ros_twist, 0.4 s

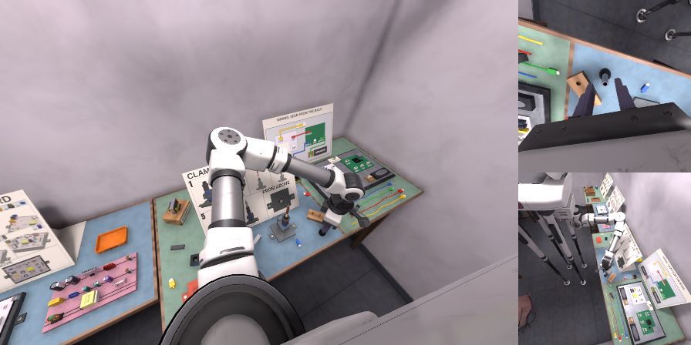R 473 -367 75, 1 1 -100, -62 79 0, 36. Base. Camera 247 -24 681, 67 -21 -71, -30 -95 0

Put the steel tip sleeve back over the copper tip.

twist: {linear: {x: 0.001, y: 0.001, z: -0.068}, angular: {x: 0.00, y: 0.00, z: 0.00}}
gripper: {position: 0.033}
cmd_vel: {linear: {x: 0.000, y: 0.000}, angular: {z: 0.000}}
